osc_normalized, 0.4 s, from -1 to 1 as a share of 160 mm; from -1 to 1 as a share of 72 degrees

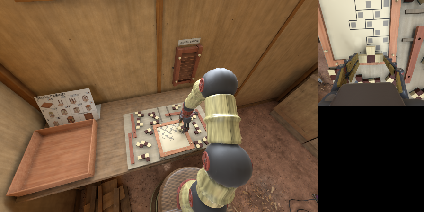R 516 -111 73, 0 0 -100, 100 7 0, 82. Base. Camera 54 176 966, 62 -11 -77, -18 -98 0

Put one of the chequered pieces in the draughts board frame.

[0.001, 0.015, -0.019, 0.000, 0.001, 0.007, -0.12, 0.000, 0.000, 0.000]
